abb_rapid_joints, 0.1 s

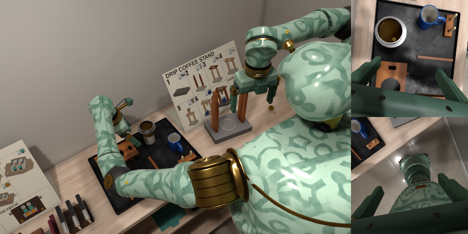R joints 119 9 -83 109 -100 112 -114, 293 27 1233, 0 0 -100, 0 -100 0, 110. L joints 44 49 -19 73 116 -124 -30, 503 420 1000, 7 -36 -93, -98 -22 1, 110. Torso joints 404. Base. Camera -245 354 1824, 68 -11 -72, -25 -96 -9
T_ROB_R: MoveAbsJ [118.9,8.7,-82.8,109.1,-100.0,112.2,-114.1], vmax, fine, tool0;
T_ROB_R: g_MoveTo 110.0;
T_ROB_L: MoveAbsJ [44.1,48.5,-19.1,73.2,115.9,-124.0,-30.1], vmax, fine, tool0;
T_ROB_L: g_MoveTo 109.6;
Set_torso [404.1];
Set_base [0.0,0.0,0.0];

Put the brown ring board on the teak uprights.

T_ROB_L: MoveAbsJ [46.1,48.1,-20.5,66.2,104.3,-122.2,-34.7], vmax, fine, tool0;
T_ROB_L: g_MoveTo 110.0;
Set_base [0.0,0.1,0.0];
